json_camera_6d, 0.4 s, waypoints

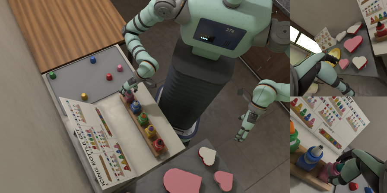R -81 -19 1151, -7 44 90, -94 28 -21, 46, tips 13 10 104, 18 69 106, 3 68 105. L 401 137 958, -7 43 90, 31 -85 43, 81, tips 13 10 103, 18 -89 104, 3 -90 105. Base. Camera 1137, 7 -44 -90
{"right": {"position": [-0.081, -0.019, 1.151], "rotation": [0.347, 0.852, -0.393, -0.936, 0.284, -0.210], "gripper": 0.046, "thumb": [0.013, 0.010, 0.104], "index": [0.018, 0.069, 0.106], "middle": [0.003, 0.068, 0.105]}, "left": {"position": [0.401, 0.137, 0.958], "rotation": [-0.949, -0.305, 0.077, 0.308, -0.847, 0.433], "gripper": 0.081, "thumb": [0.013, 0.010, 0.103], "index": [0.018, -0.089, 0.104], "middle": [0.003, -0.090, 0.105]}, "base": [0.000, 0.000, 0.000]}

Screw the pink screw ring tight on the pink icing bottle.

{"right": {"position": [-0.083, -0.022, 1.150], "rotation": [0.920, 0.373, -0.117, -0.386, 0.818, -0.427], "gripper": 0.046, "thumb": [0.012, 0.009, 0.104], "index": [0.018, 0.068, 0.106], "middle": [0.003, 0.069, 0.105]}, "left": {"position": [0.400, 0.136, 0.958], "rotation": [-0.949, -0.304, 0.078, 0.307, -0.847, 0.434], "gripper": 0.081, "thumb": [0.013, 0.010, 0.103], "index": [0.018, -0.089, 0.104], "middle": [0.003, -0.090, 0.105]}, "base": [0.000, 0.000, 0.000]}
